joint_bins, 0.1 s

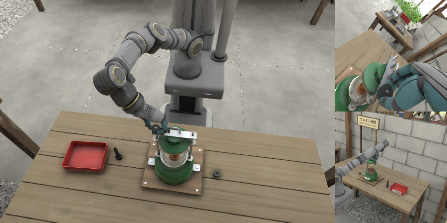R joints 42 54 65 44 -12 94 -77, 549 -60 291, 0 -1 -100, 19 98 -1, 19, tips 11 22 104, 18 55 105, 3 53 104. Torso joints 475. Base. Camera 908 44 868, -59 -11 -80, -15 99 -2

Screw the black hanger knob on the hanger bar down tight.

146 108 129 159 133 95 160 13 128 128 128 128 128 128 128 128 128 128 128 128 128
